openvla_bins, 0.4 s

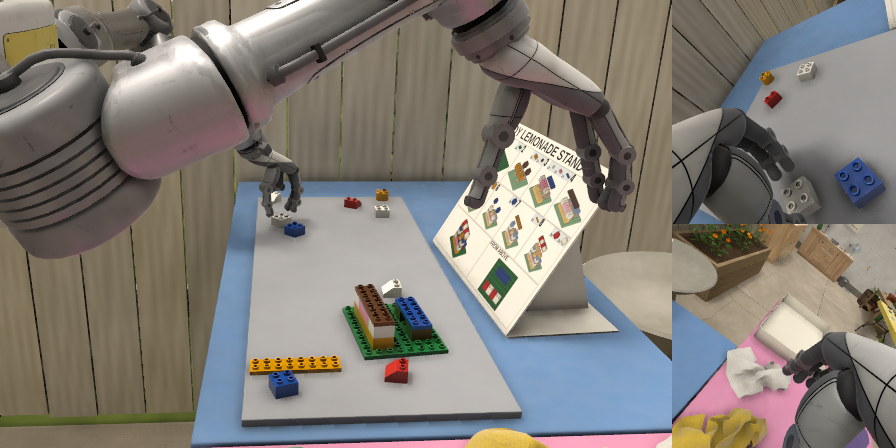R 187 -30 645, -2 94 34, 100 -1 9, 104, tips 9 -10 133, 25 112 135, 7 113 135, -11 113 131. L -121 -36 1531, -2 94 34, -69 23 -69, 42, tips 14 -21 134, 26 -80 136, 7 -79 135, -11 -43 71. Base. Camera 538, 2 -94 -34

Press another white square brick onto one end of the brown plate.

128 128 128 128 128 128 255 128 128 128 128 128 128 128 128 128 128 128 128 128 140 132 128 128 128 71 129 122 128 128 135 128 128 135 128 128 128 128 128 128 128
